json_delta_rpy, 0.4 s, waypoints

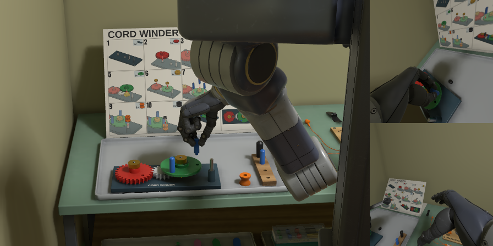R 567 -13 1089, 16 68 -72, 92 15 35, 96, tips 15 -12 123, 21 106 124, 4 106 125, -13 107 122, -28 104 102. L 504 319 894, 1 5 -100, -20 -98 -5, 2, tips 15 -39 124, 24 -55 126, 5 -56 125, -10 -43 56, -22 -42 51. Base. Camera -781 150 1499, 91 14 -40, 15 -99 -1

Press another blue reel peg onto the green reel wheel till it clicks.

{"right": {"position": {"x": -0.1, "y": 0.3, "z": 0.0}}, "left": {"position": {"x": -5.6, "y": 53.8, "z": -7.0}, "rotation": {"roll": 0.6, "pitch": -0.2, "yaw": 3.3}, "grip": 0.00, "thumb": {"thumb_x": 1.8, "thumb_y": -14.4, "thumb_z": -5.1}, "index": {"index_x": -2.0, "index_y": 8.3, "index_z": -3.0}, "middle": {"middle_x": 0.1, "middle_y": 5.7, "middle_z": -3.1}, "ring": {"ring_x": -0.2, "ring_y": -0.3, "ring_z": -0.1}, "little": {"little_x": 0.4, "little_y": 0.0, "little_z": -0.1}}, "base": {"forward": 0.1, "left": 0.0, "turn_left": 0.0}}
